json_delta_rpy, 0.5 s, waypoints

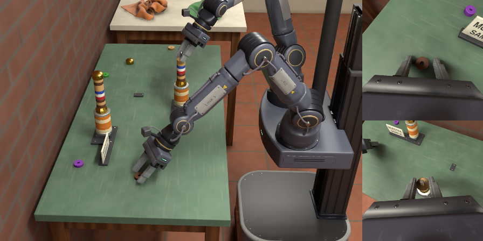R 499 8 986, 55 31 -78, 49 -87 0, 28. L 617 432 776, 61 25 -76, 38 -92 0, 51. Base. Camera 429 1582 1760, 4 -83 -56, -100 -4 0

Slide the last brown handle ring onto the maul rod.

{"right": {"position": {"x": 0.0, "y": 0.3, "z": -1.7}, "rotation": {"roll": -0.1, "pitch": 0.2, "yaw": 0.0}, "grip": 0.41}, "left": {"position": {"x": -0.2, "y": -0.5, "z": -0.1}, "rotation": {"roll": 0.0, "pitch": 0.1, "yaw": 0.0}, "grip": 0.00}}
